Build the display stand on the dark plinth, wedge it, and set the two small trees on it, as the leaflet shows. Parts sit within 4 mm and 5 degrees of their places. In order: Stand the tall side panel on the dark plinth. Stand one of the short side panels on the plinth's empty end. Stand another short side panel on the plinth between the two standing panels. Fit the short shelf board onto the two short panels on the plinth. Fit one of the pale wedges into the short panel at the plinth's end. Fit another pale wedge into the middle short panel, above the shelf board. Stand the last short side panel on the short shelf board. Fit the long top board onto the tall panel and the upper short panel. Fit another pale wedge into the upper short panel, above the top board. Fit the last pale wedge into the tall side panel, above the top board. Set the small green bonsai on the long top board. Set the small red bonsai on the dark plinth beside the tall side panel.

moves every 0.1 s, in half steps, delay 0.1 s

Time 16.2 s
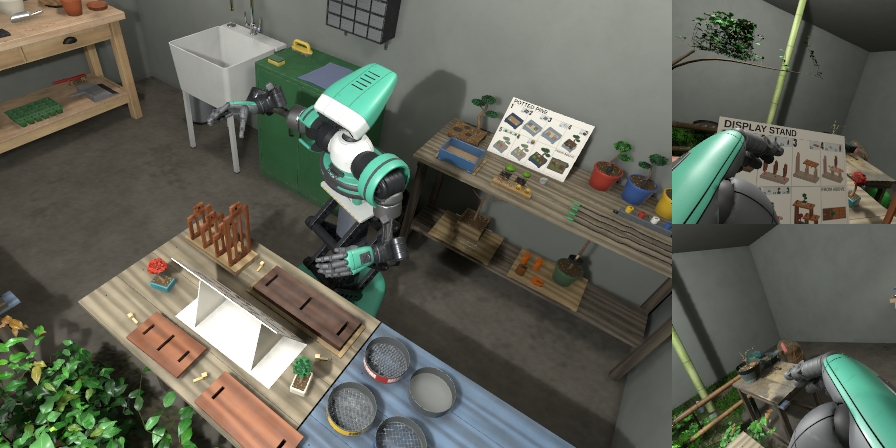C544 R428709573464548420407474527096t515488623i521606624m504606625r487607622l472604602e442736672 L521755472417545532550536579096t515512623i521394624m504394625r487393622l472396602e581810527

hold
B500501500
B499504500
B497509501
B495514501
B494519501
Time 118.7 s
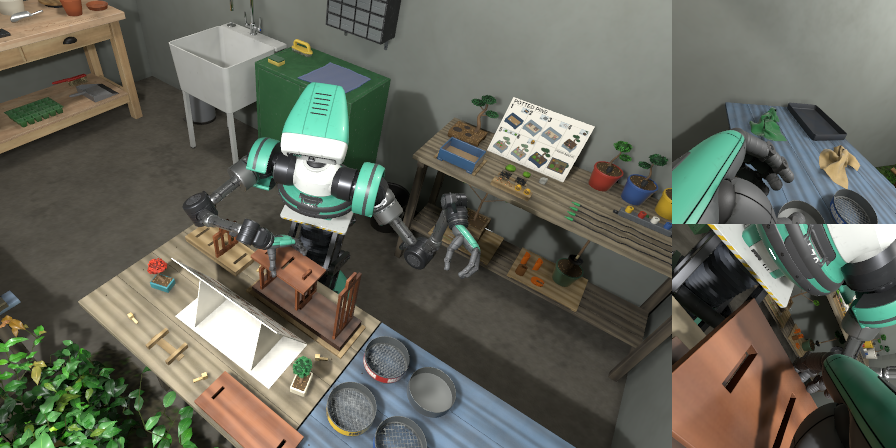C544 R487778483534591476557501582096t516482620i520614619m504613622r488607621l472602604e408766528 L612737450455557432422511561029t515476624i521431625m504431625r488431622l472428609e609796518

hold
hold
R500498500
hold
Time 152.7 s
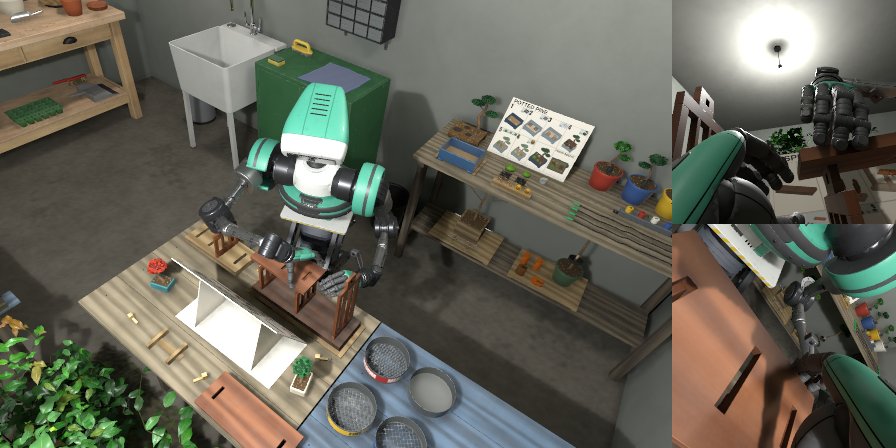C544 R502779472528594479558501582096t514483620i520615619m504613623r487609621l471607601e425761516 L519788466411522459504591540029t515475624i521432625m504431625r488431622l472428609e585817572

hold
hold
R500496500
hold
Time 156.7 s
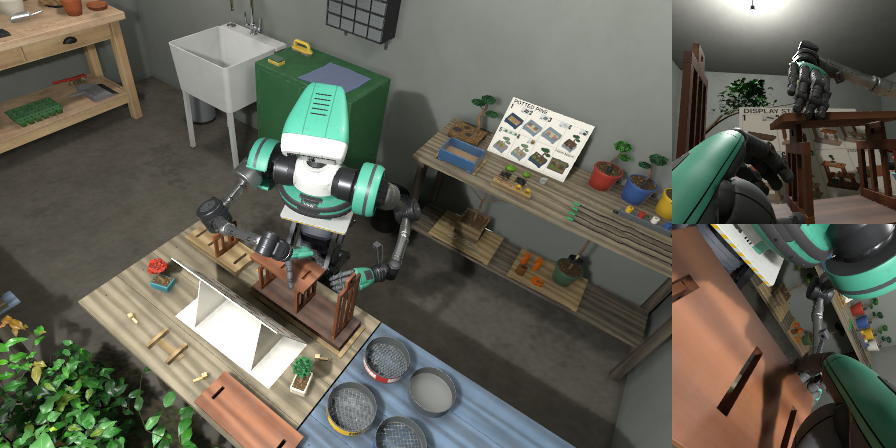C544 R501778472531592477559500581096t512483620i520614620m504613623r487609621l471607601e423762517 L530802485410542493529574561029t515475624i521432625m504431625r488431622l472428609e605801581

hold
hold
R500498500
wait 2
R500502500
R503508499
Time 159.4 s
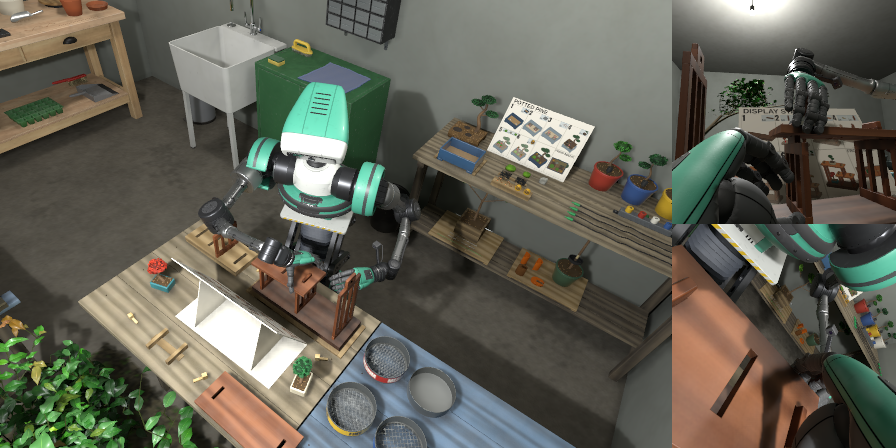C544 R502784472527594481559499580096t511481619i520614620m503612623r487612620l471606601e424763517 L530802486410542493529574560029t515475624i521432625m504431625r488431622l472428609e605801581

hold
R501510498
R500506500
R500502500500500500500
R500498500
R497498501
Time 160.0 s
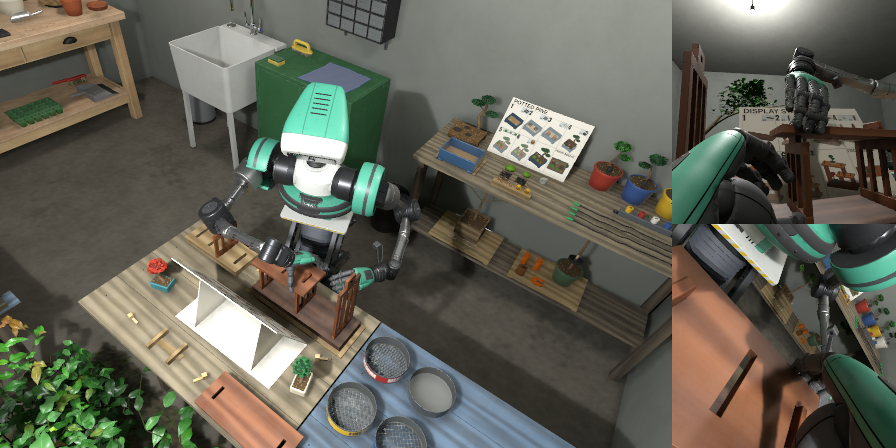C544 R502784472527594481559500581096t512481619i520614620m504612623r487612620l471606601e424763517 L530802485410542493529574560029t515475624i521432625m504431625r488431622l472428609e605801581

hold
R497498503
R497498503
R497500503
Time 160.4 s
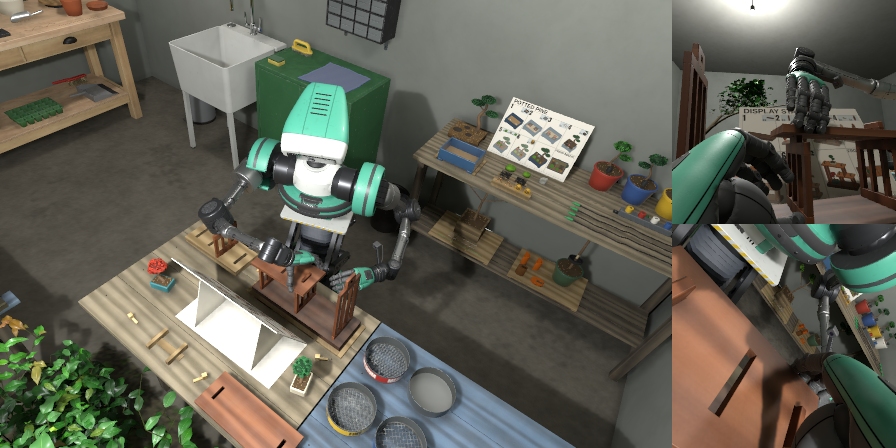C544 R501784473527594481559500581096t513481619i520613620m504612623r487612620l471606601e424763517 L530802485410542493529574560029t515475624i521432625m504431625r488431622l472428609e605801581

R497504501
R500506500
R500506500
R500506500
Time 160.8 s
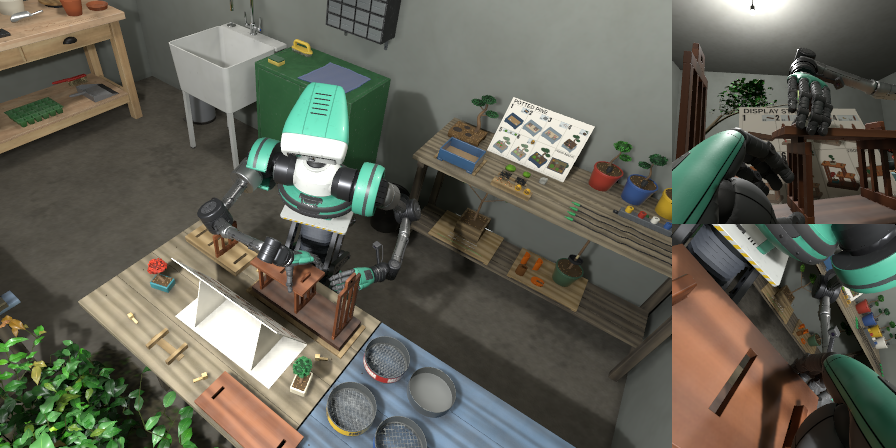C544 R501784473527594481559500581096t513481619i520613620m504612623r487612620l471606601e423763517 L530802485410542493529574560029t515475624i521432625m504431625r488431622l472428609e605801581

R500506500
R500504500
hold
Ri500491503
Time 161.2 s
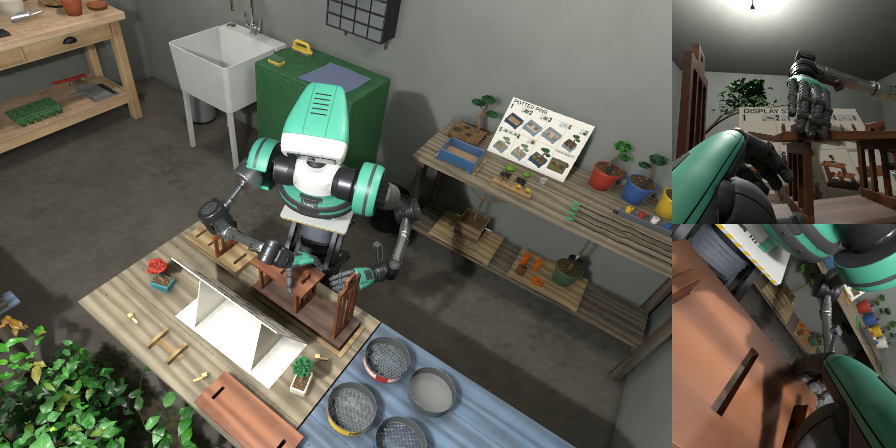C544 R501786473527594481559500581096t513481619i520613620m504612623r487611620l471606601e423764517 L530802485410542493529574560029t515475624i521432625m504431625r488431622l472428609e605801581

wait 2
R503500499
R503502497502500501500
R505504497
R503502497504500501500
R503502499
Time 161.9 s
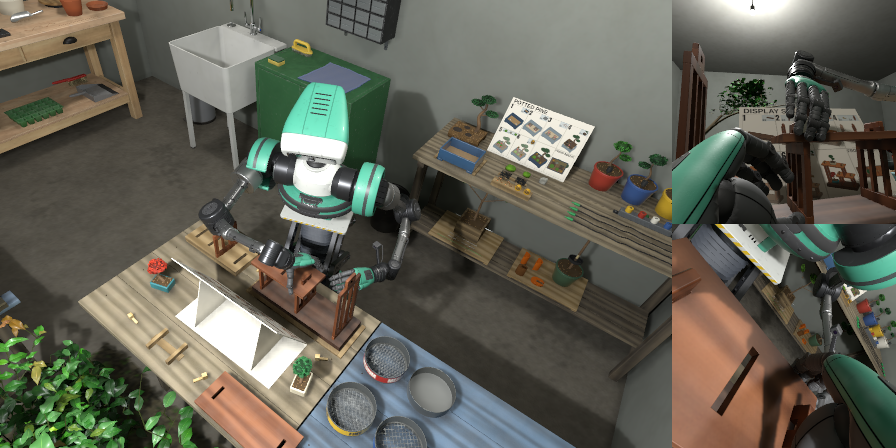C544 R502786472526595482559499581096t513481619i520613620m504612623r487611620l471606601e424764517 L530802485410542493529574560029t515475624i521432625m504431625r488431622l472428609e605801581

hold
hold
hold
R500502500500500500500t500509503i500496502m500495501r500498501
Rt499500500i500500501m500499500r500499500
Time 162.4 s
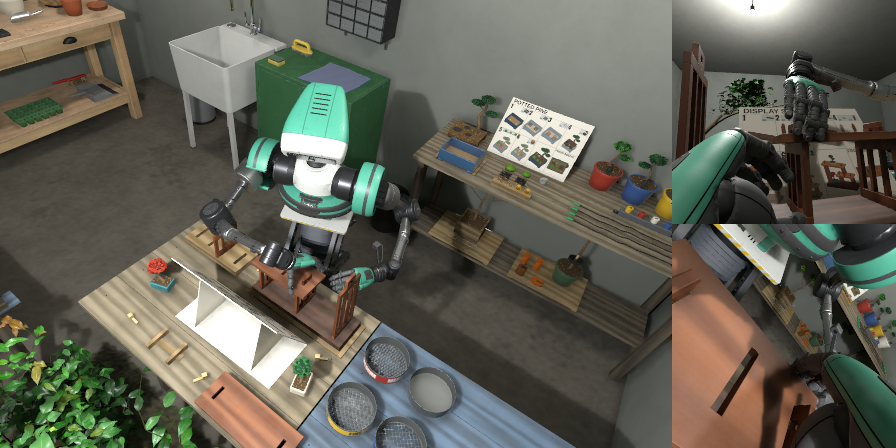C544 R502786472526595482559499581096t513481619i520613620m504612623r487611620l471606601e425764516 L530802485410542493529574560029t515475624i521432625m504431625r488431622l472428609e605801581

Rt500499499i500501499m500501499r500501499l500501499
Rt500498499i500501499m500502499r500502499l500502498
Rt500498498i500501498m500502498r500503499l500503498
Rt499498498i500502498m500503498r500503498l500504498
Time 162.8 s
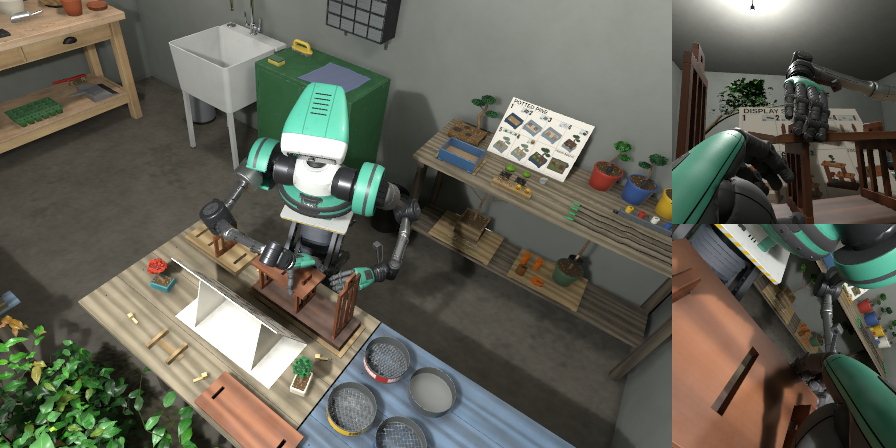C544 R502787472525595482559499581096t513479618i520615619m504613622r487613619l472607600e425764516 L530802485410542493529574560029t515475624i521432625m504431625r488431622l472428609e605801581

Rt502493495i500508494m500509493r501506495l500510492
Rt499492495i500509493m500510492r500510492l500510491
Rt502493496i501506496r500509492
Rr500506495l499504496
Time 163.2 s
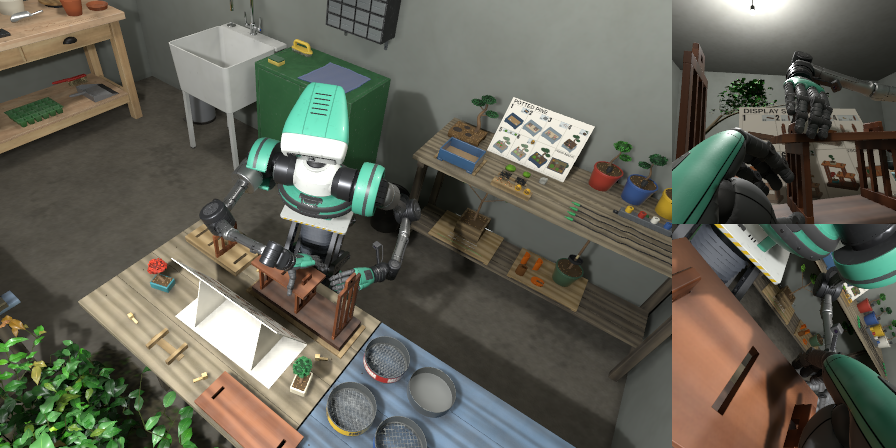C544 R502787472526595482559499581096t513472614i520622614m504621616r488619614l471616593e425764516 L530802485410542493529574560029t515475624i521432625m504431625r488431622l472428609e605801581

R500498500t502499499
hold
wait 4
R497488503
R492468506
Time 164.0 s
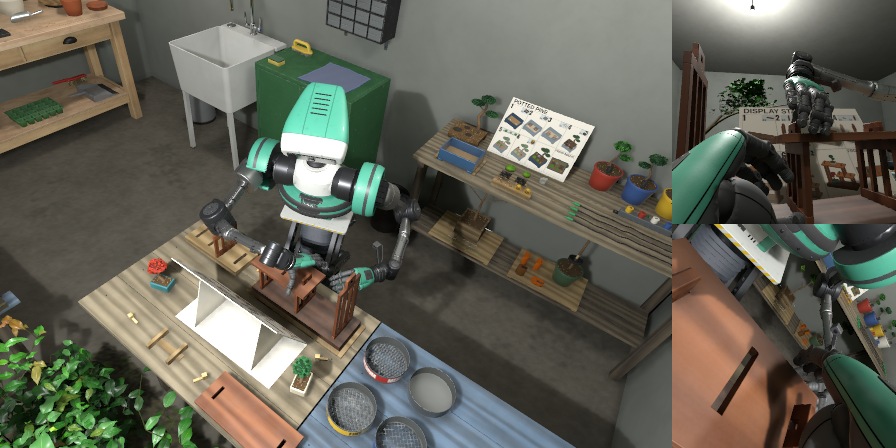C544 R502787472526595482559499581096t515469612i521624612m504625613r487625610l471620589e425764516 L530802485410542493529574560029t515475624i521432625m504431625r488431622l472428609e605801581

R483452507501504498500
R473446504503510499500
R470450501505514497500
R473458498505514497500e479480508
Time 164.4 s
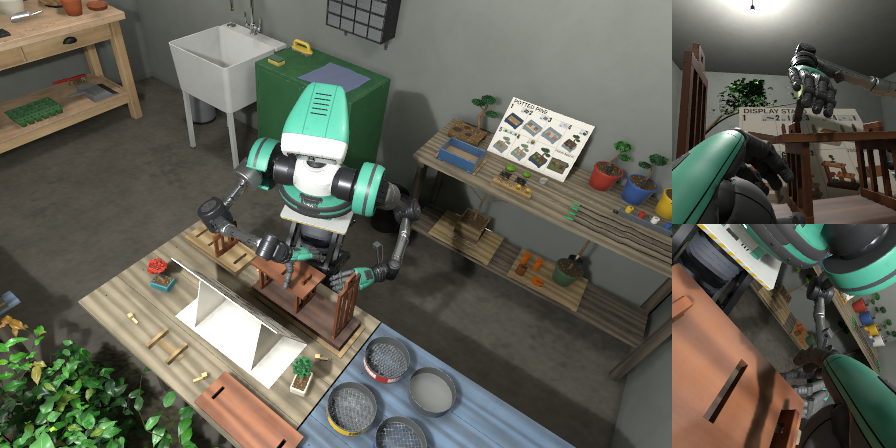C544 R499779473526595482562498579096t515469612i521624612m504625613r487625610l471620589e423761517 L530802485410542493529574560029t515475624i521432625m504431625r488431622l472428609e605801581

R482474498503512499500
R492486499
hold
hold
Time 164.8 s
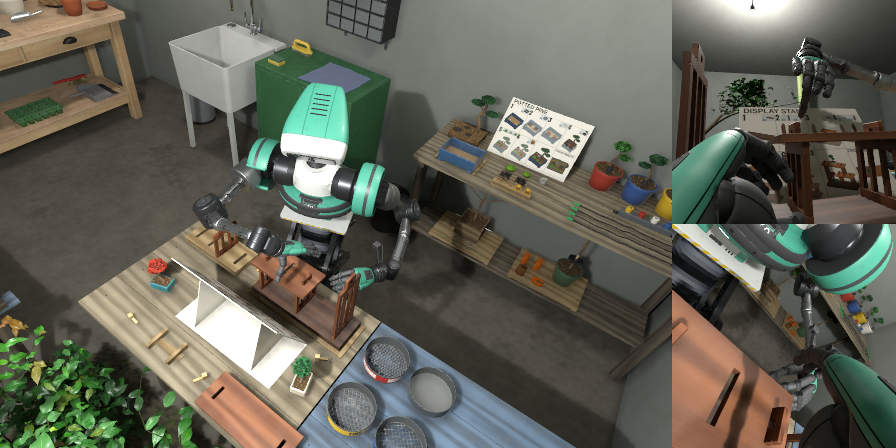C544 R495772473525595482568496574096t515469612i521624612m504625613r487625610l471620589e419758518 L530802485410542493529574560029t515475624i521432625m504431625r488431622l472428609e605801581

hold
Rt500501501i499499501m500498501
Rt500504503i498495504m500480505r500491504l500499501
Rt503509507i496489508m500444497r500455506l502479514
Rt501514509i495484510m501430476r501423483l505442513
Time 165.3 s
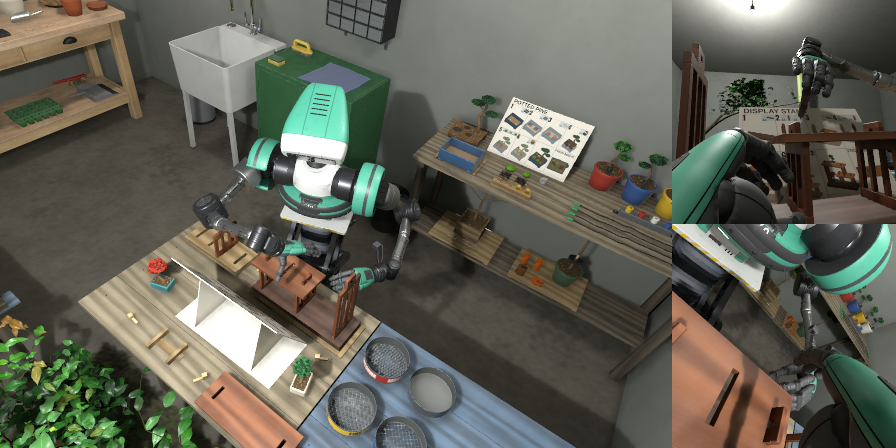C544 R495772473525595482568496574096t515470613i520623614m504619615r487623610l471620589e420758518 L530802485410542493529574560029t515475624i521432625m504431625r488431622l472428609e605801581

R500500500t500515508i496486507m502443460r502430459l508424485
Rt501510505i498491504m502474469r501462453l506443456
Rt499505502r501490475
Rm500498493r501499493l500498481
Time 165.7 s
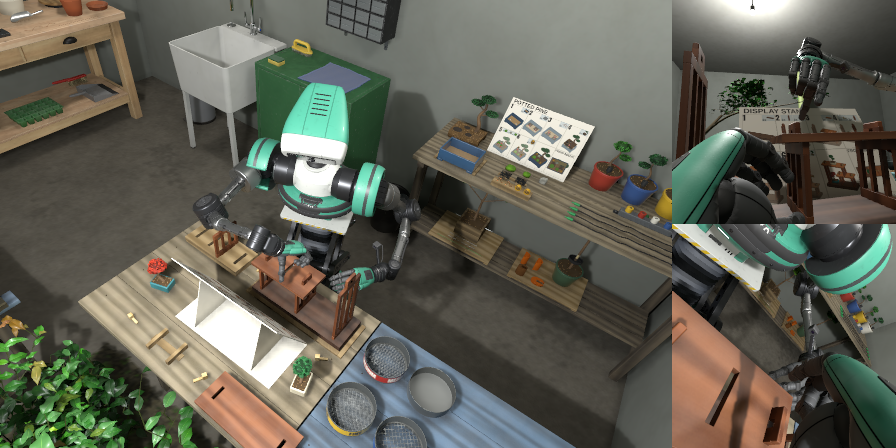C544 R495772473525595482568496574075t516486622i515607623m506546582r489542578l478541581e420758518 L530802485410542493529574560029t515475624i521432625m504431625r488431622l472428609e605801581

Rm500499495r500500498l500500496
R487492500503504499500t500506502i500490502m500499496r500500496l501500498 L513494498501498496500
R465480499506512496500t500511502i500489502 L539484492505492491500e522472509
R435464498509522492500t500512501i500488501 L568472486509488486500e532456517
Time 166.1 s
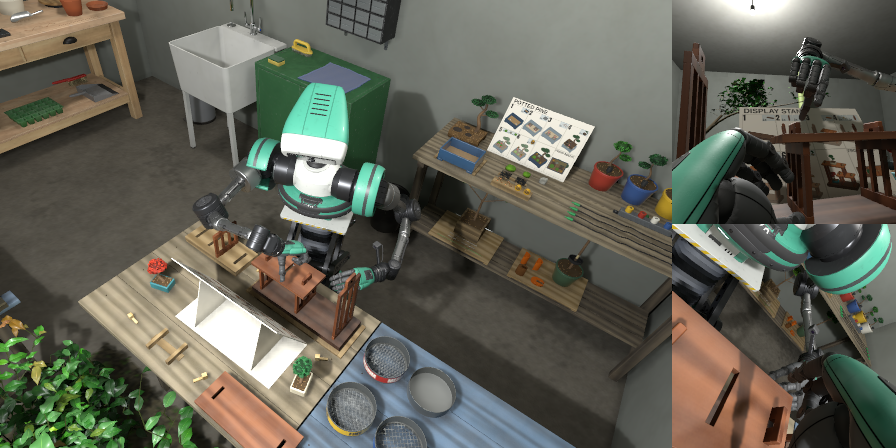C544 R494772473525595482568495573070t515488623i515603624m506544575r490541569l478539561e419758518 L530802485410543492530574561029t515475624i521432625m504431625r488431622l472428609e606800581

R417454498512528489500t500512500i500489500 L590462483510484482500e534448519
R407446495515532488500t500509500i500489500 L601458481511482480500e531446521
R404446491516534489500t500511500i500489500 L604456478511480480500e520458517
R406446490516534489500t500512500i500489500 L607454476511480480500e513470513
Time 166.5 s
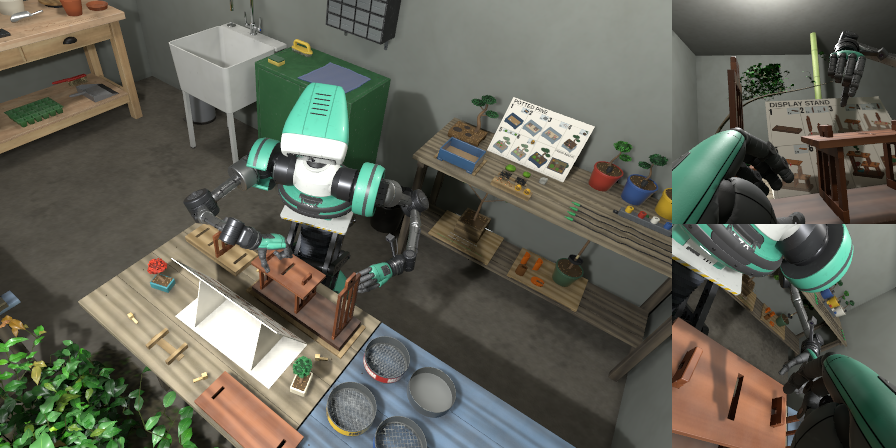C544 R479763472529595485579485559047t515503625i515587626m506544574r490540567l479539560e410758525 L547796482417554487531566569029t515475624i521432625m504431625r488431622l472428609e612791585

R411450490516534489500t500510500i500489500 L609456477513480479500e508486503
R413452488515536488500t500509500i500488500 L608456479513480479500e511488493
R416454487515536488500t500509500i500494500 L609456477513480479500e515490486
R418456488515534488500t500509500i500495500 L607456476511482478500e522488478
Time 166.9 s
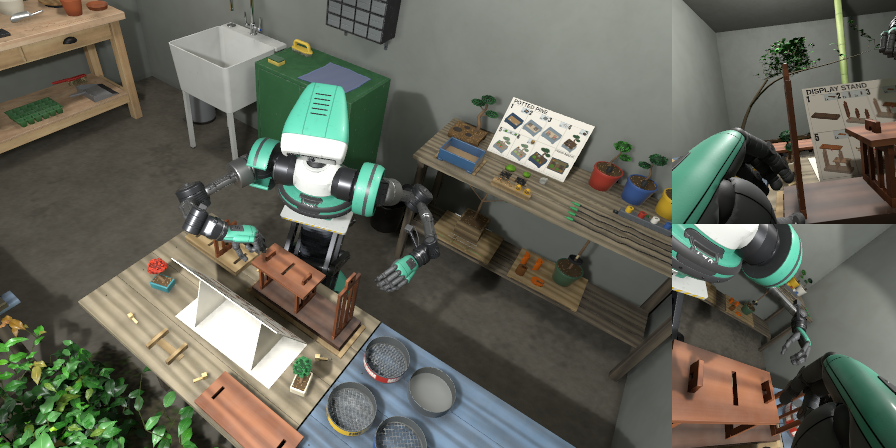C544 R461753470534593488589472536028t515516625i516573626m506544574r490540567l479539560e402755531 L569787477428566481530555578029t515475624i521432625m504431625r488431622l472428609e615786586

R420460486516534489500t500503499i500493499r500500499 L607456476511482478500e528480473
R420466486516534489500t501514496i502481495m500500497r500500497l500501498 L607456476511480478500e529476470
R424470488515534488500t500501500i500498500m501500500r500500499l500501500 L607456476513480479500e528480465
R424474488515536488500t501511498i501493498m500500499r500500499l500500499 L602458477513482481500e530472466
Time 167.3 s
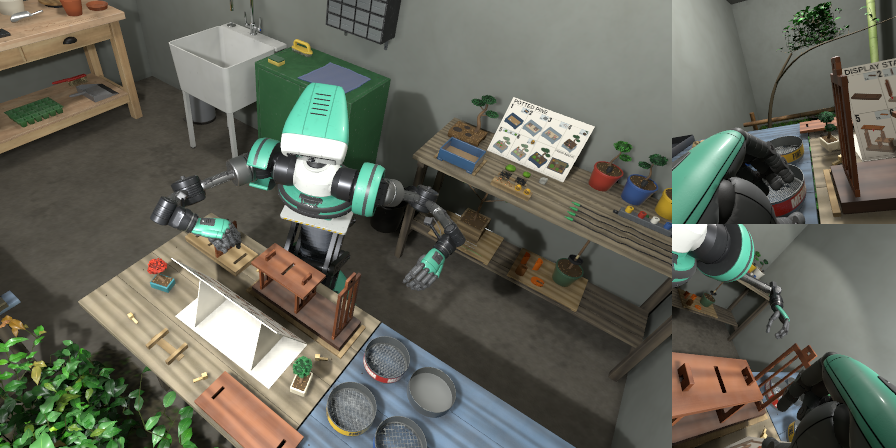C544 R444745467539591490592462510013t516525624i516562624m506544574r490540566l479539559e397752537 L592778473441578478526544586029t515475624i521432625m504431625r488431622l472428609e620782581

R427476486515536488500t499496502i498510502m500500502r500500501l500500501 L595462479511482480500e528474461
R428482487516534489500 L580470482510486482500e521486461
R430486488516534489500 L561474487506488487500
R432490488515536488500 L539484490503492491500
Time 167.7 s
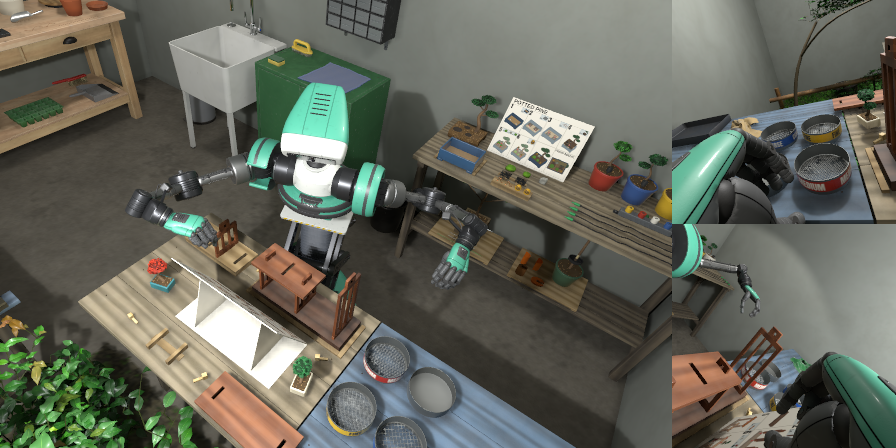C544 R429740465545589489587454483011t515528624i515565625m506544574r490540566l479539559e394750541 L611771469454586478520534592029t515475624i521432625m504431625r488431622l472428609e625778573

R434494489515536488500 L518492496
R434500491515534488500
R436504489515534488500
R438510490515534488500
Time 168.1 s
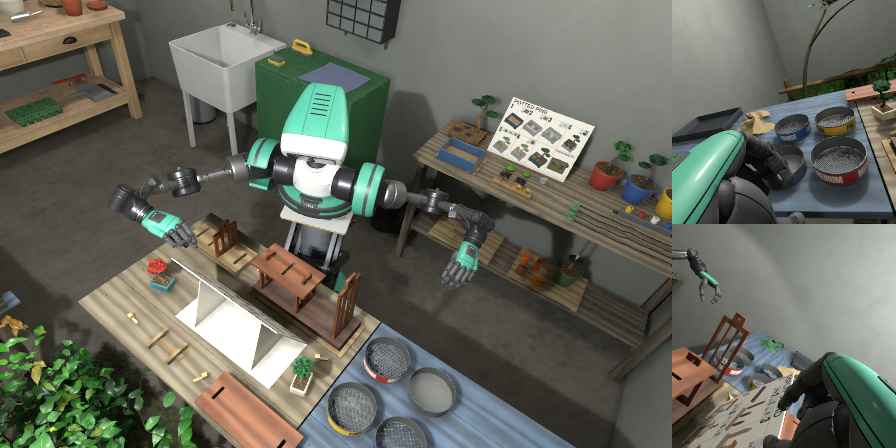C544 R416738462550586487575450457015t515526625i515567625m506544575r490540566l478539559e391750545 L617769468458588478518532593029t515475624i521432625m504431625r488431622l472428609e627777570

R440514491516534489500
R440520491516536489500e486502531
R442524491515536488500
R443528494515534488500
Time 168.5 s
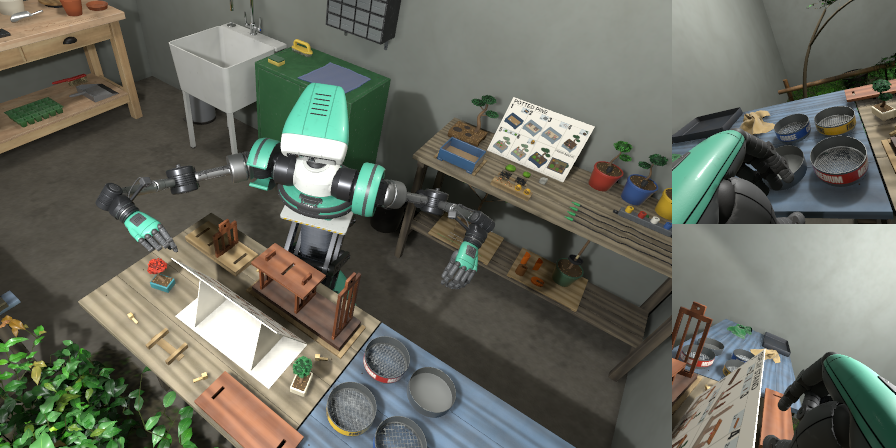C544 R403741460554583484558450435015t515525625i515567625m506544575r490540566l478539559e389751550 L617769468458588478518532593029t515475624i521432625m504431625r488431622l472428609e627777570

R443532494516534489500
R446536493516536489500
R445542494515536488500
R447548495514534490500
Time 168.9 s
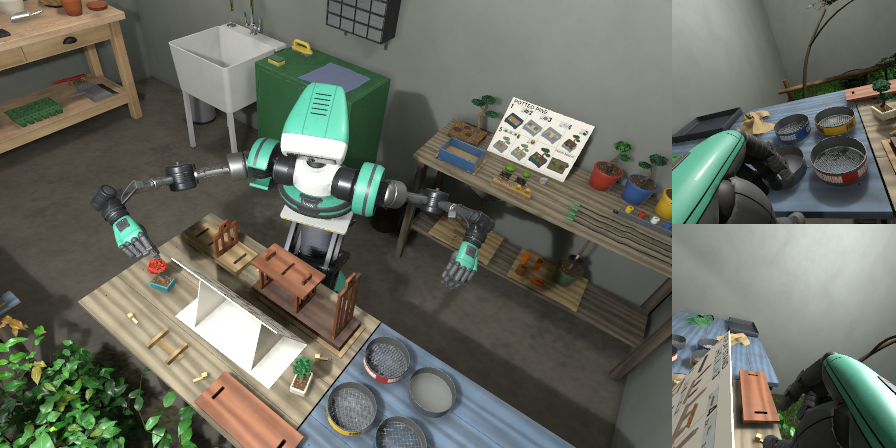C544 R392747458556580479535454418015t515525625i515567625m506544575r490540566l478539559e386753556 L617769468458588478518532593029t515475624i521432625m504431625r488431622l472428609e627776570

R448550498515534488500
R451556496516534489500
R450562498516536489500
R452566499515536488500
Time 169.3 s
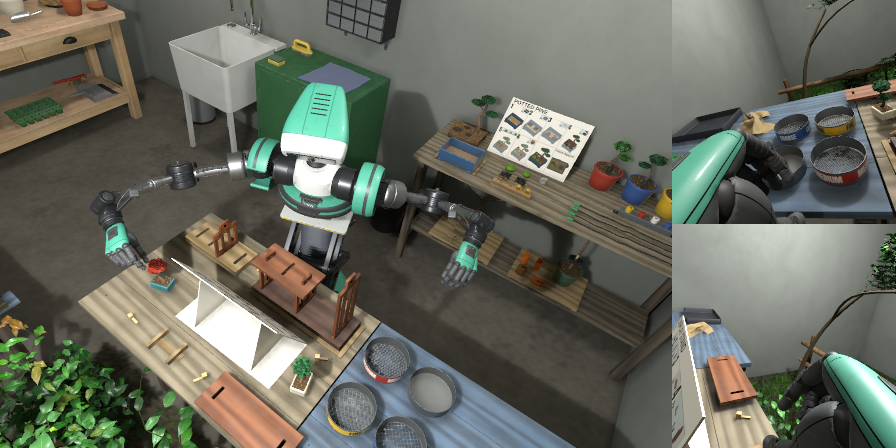C544 R381758457558578474510462408015t515525625i515567625m506544575r490540566l478539559e384756562 L617769468458588478518532593029t515475624i521432625m504431625r488431622l472428609e627776570

R452570499515536488500e493508534
R454576500516534489500
R454580500516534489500
R455586502515534488500
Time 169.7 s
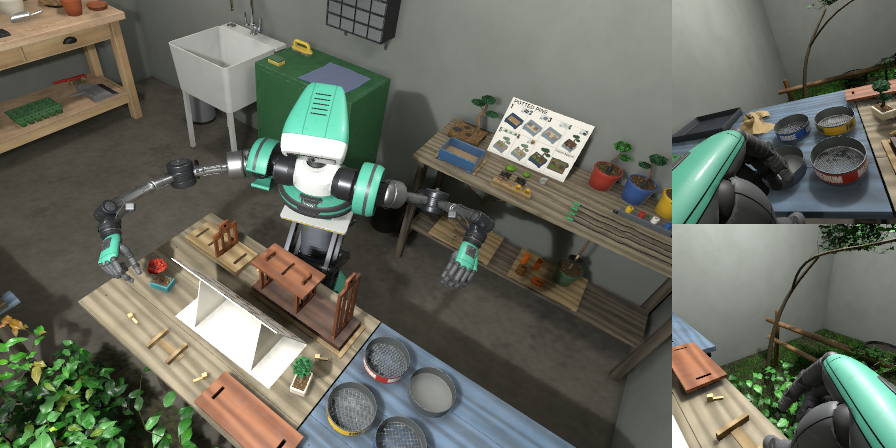C544 R371772456557576468484472405015t515525625i515567625m506544575r490540566l478539559e383759568 L617769468458588478518532593029t515475624i521432625m504431625r488431622l472428609e627777570

R457590503514536490500
R457594503516536490500
R459598503516534489500
R461598504515532488500
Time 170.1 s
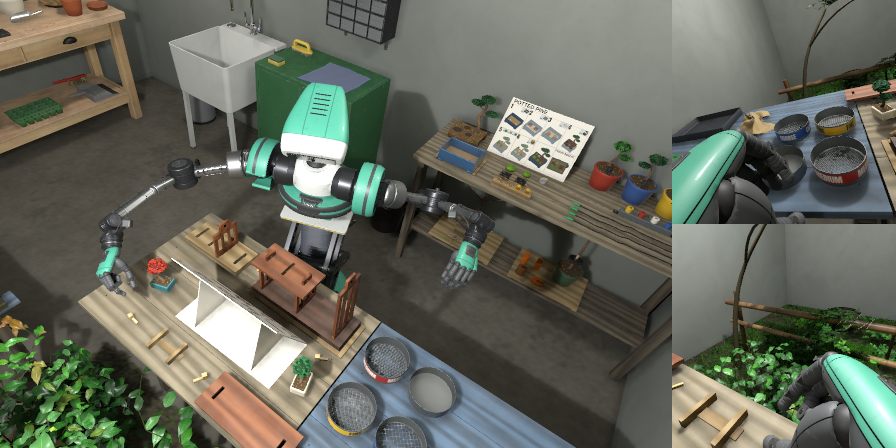C544 R362790456555575463459485410015t515525625i515567625m506544575r490540566l478539559e383762571 L617769468458588478518532593029t515475624i521432625m504431625r488431622l472428609e627777570

R465592503514530490500
R471578505511526493500e502510494
R480560504508520494500
R486538504506514496500
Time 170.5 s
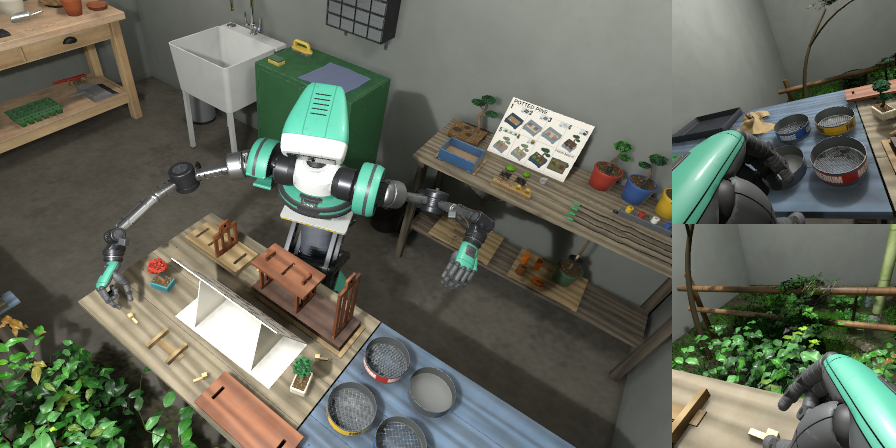C544 R355809457553574459441497419015t515525625i515567625m506544575r490540566l478539559e384766570 L617769468459588478518532593029t515475624i521432625m504431625r488431622l472428609e627776570

R496518501
R498504499
hold
hold
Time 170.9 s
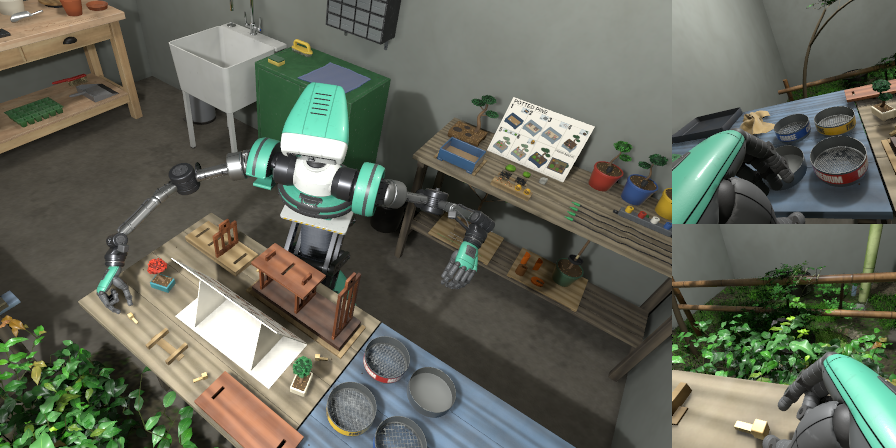C544 R353814457552574457436500423015t515525625i515567625m506544575r490540566l478539559e384767569 L617769468459588478518532593029t515475624i521432625m504431625r488431622l472428609e627776570

hold
R509514492
R520530485
R525538481
R521530482499498502500
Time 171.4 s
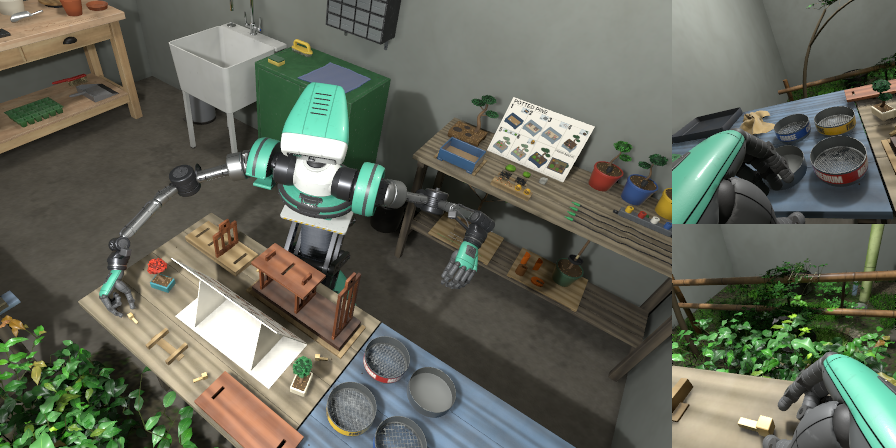C544 R356818455552574457436500423015t515525625i515567625m506544575r490540566l478539559e385768568 L617769468459588478518532593029t515475624i521432625m504431625r488431622l472428609e627776570

R512518489
R506506496
hold
hold
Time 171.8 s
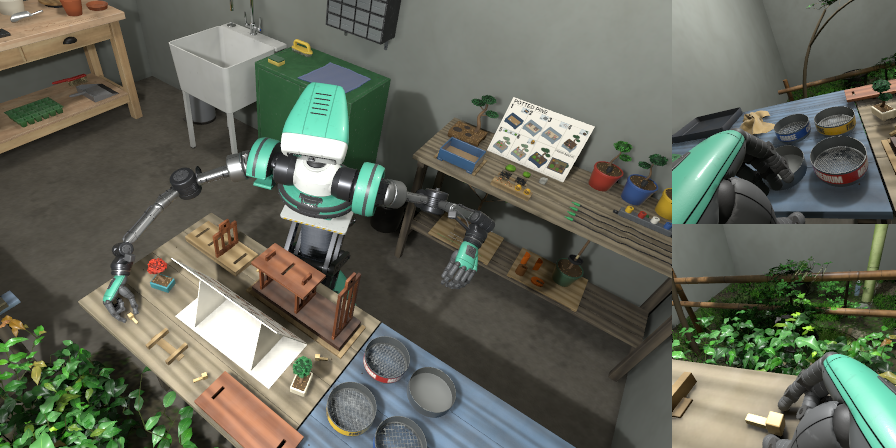C544 R358821453552574457437500423015t515526625i515567625m506544575r490540566l478539559e386770566 L617769468458588478518532593029t515475624i521432625m504431625r488431622l472428609e627776570

Rt499504499i500498500 L500500500
Rt499507500i500496500
hold
Ri500495500
Rt499505500i500495500
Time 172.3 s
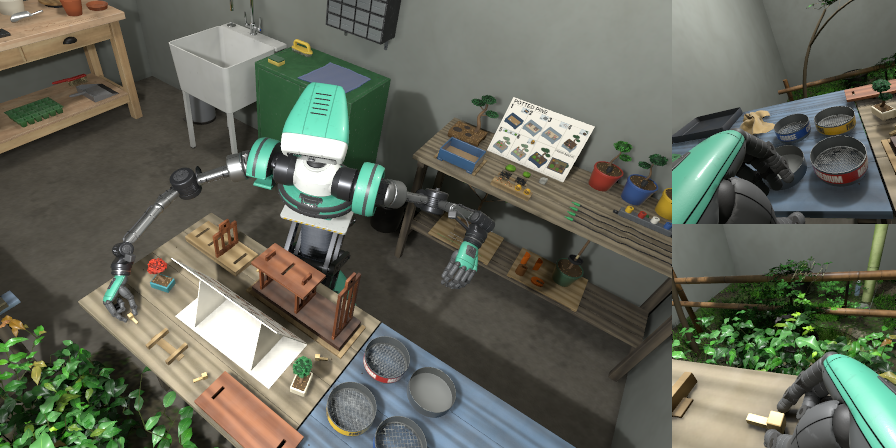C544 R358821453552574457437500423008t516531625i515564625m506544575r490540566l478539559e386770566 L617769468458588478518532593029t515475624i521432625m504431625r488431622l472428609e627776571

Rt499506499i500495500
Rt499506499i501495500
Rt499502499i500499499
Rt500510497i502490497m500500498r500500499l500500499
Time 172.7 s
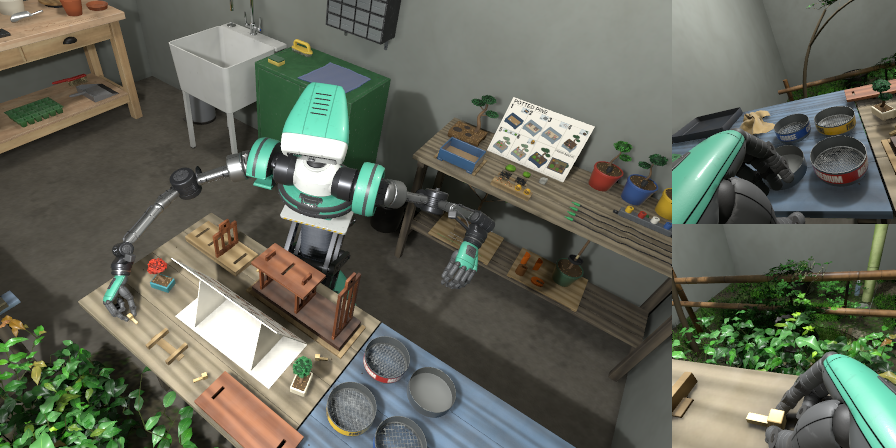C544 R358821453552574457437500423003t516534625i516560626m506544575r490540566l478539559e386770566 L617769468458588478518532593029t515475624i521432625m504431625r488431622l472428609e627776571

Rt501520493i503481493m500500497r500500497l500500497
Rt502526489i505476489l501500497
Rm500500497r500500497
Rt501523491i504479491m500500497r500500497l501501498
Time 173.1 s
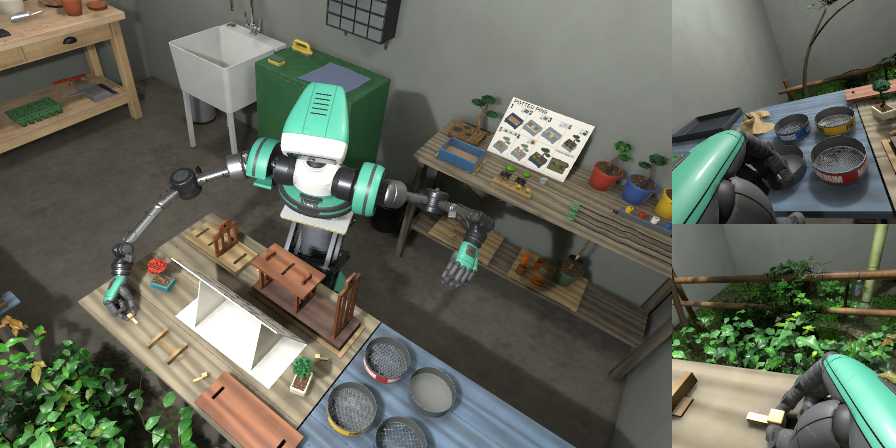C544 R358821453552574458437500423001t516535624i516558625m506544572r490540563l479539557e386770566 L617769468458588478518532593029t515475624i521432625m504431625r488431622l472428609e627776571

Rt500515495i502487495m500500497l501501498
Rt500512497i502490497m500500497r500500497l500501498
Rt500512496m500500497l501498500
hold
Ri502488496
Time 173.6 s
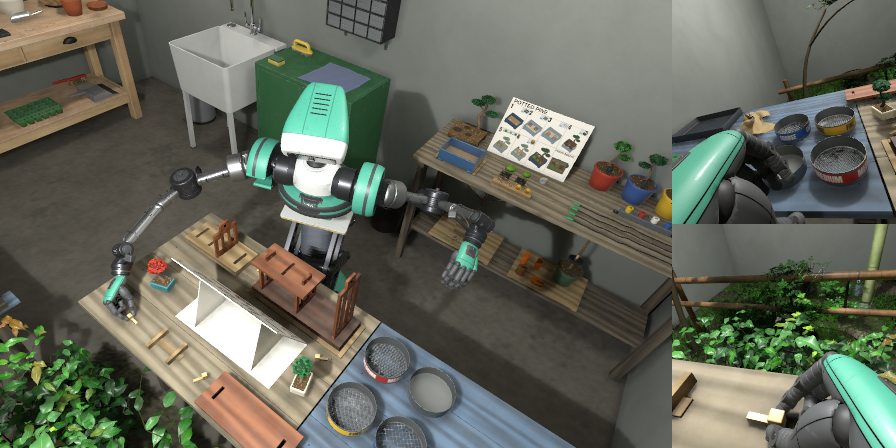C544 R358821453552574458437500423001t516536625i516560625m507544568r490540560l479540554e386770566 L617769468458588478518532593029t515475624i521432625m504431625r488431622l472428609e627776571

Rl502498501
hold
Rl501499501
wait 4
R500482500
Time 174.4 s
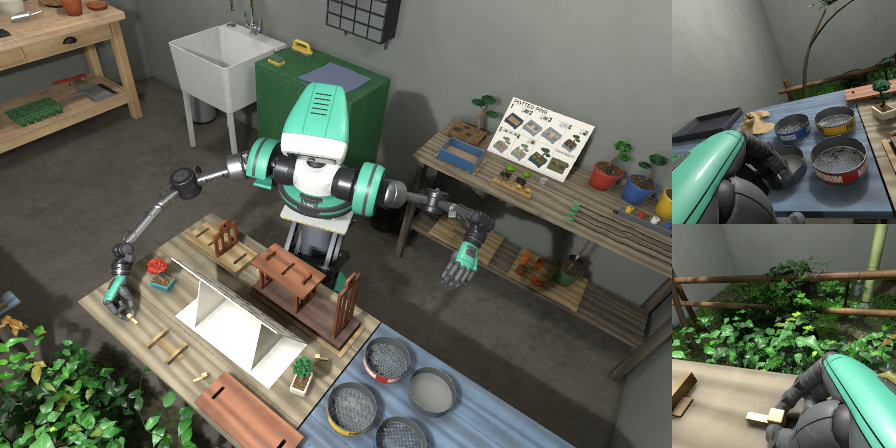C544 R358821453552574458437500423001t516536624i516560625m507544567r490540560l480537556e386770566 L617769468458588478518532593029t515475624i521432625m504431625r488431622l472428609e627776571

R500464500
R498448499500492500500
R498446499500482500500
R499450497500478500500
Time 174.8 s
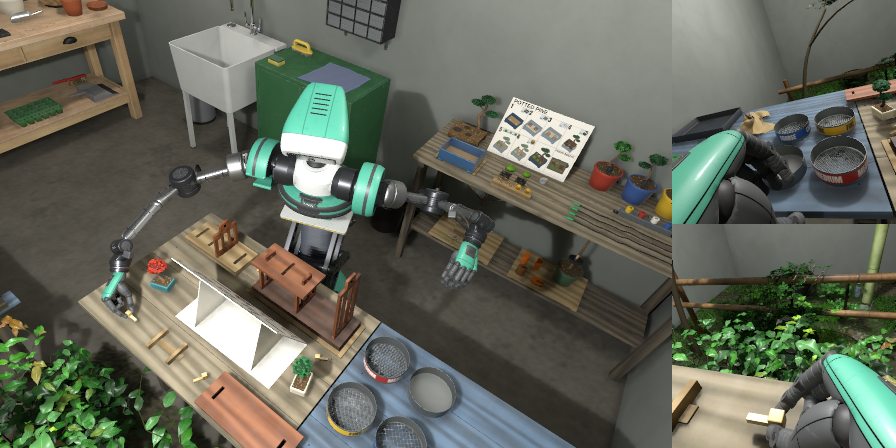C544 R358815453552574459438500421001t516536624i516560625m507544567r490540560l480537556e385768567 L617769468458588478518532593029t515475624i521432625m504431625r488431622l472428609e626776571

R501460498501478498500
R499468497501482498500
R499474497500486500500
R500486500
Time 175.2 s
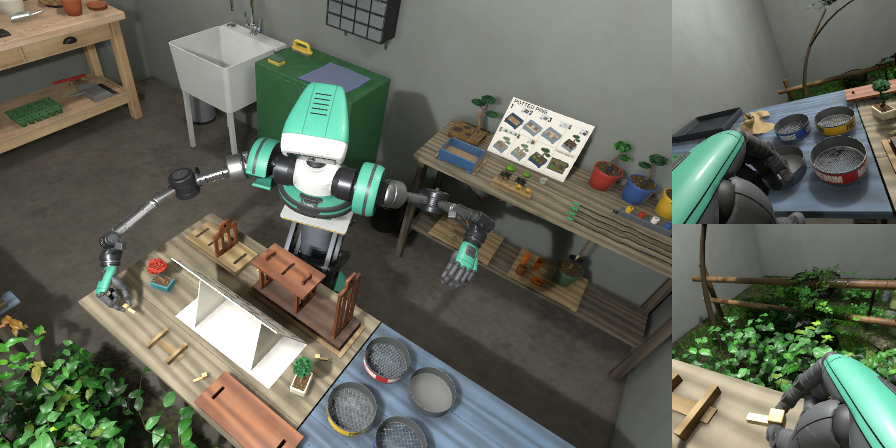C544 R358806453558574467450500413001t516536624i516560625m507544567r490540560l480537556e386766561 L617769468459588478518532593029t515475624i521432625m504431625r488431622l472428609e627776571

hold
hold
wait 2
B499499499
B494497493
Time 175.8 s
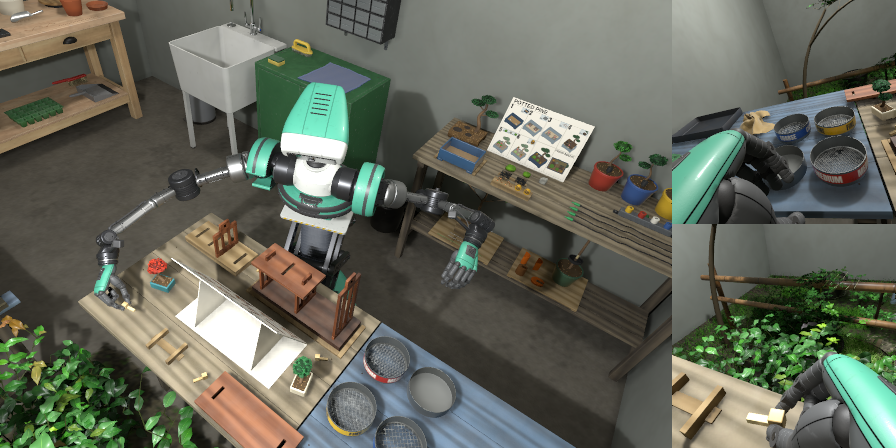C544 R358805453559574469453500412001t516536624i516560625m507544567r490540560l480537556e386766560 L617769468459588478518532593029t515475624i521432625m504431625r488431622l472428609e627776571

B484492483
B472486470
B461481458
B452478449
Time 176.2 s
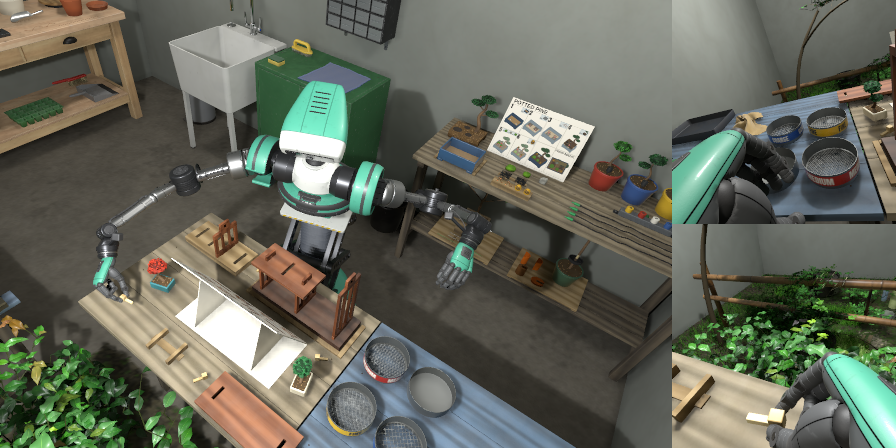C544 R352805465557575467449501414001t516536624i516560625m507544567r490540560l480537556e385766571 L611770468457588480522531592029t515475624i521432625m504431625r488431622l472428609e625776572

L500496506500500500500 B447477444
B446476442
B448477443
B452478448
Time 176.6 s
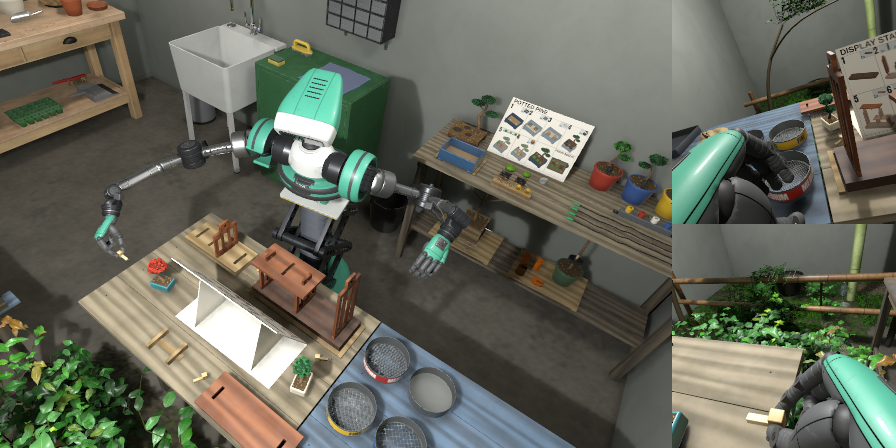C544 R333805515552574458436500423001t516536624i516560625m507544567r490540560l480537556e382766613 L590769478455588487536532588029t515475624i521432625m504431625r488431622l472428609e620776577

B459481456
B469486467
B481491479
L501504492
